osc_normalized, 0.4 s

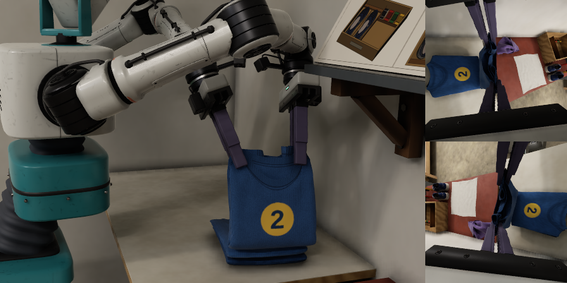R 477 -272 231, -20 -40 -89, 20 88 -44, 7. L 356 -243 230, 22 -47 -85, -20 -88 43, 6. Base. Camera -96 -1142 489, 39 89 -21, 92 -40 2

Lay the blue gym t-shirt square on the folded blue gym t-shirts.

[0.023, 0.058, -0.050, 0.011, 0.035, -0.002, 0.91, 0.029, 0.049, -0.049, 0.000, 0.039, -0.008, 0.93, 0.000, 0.000, 0.000]
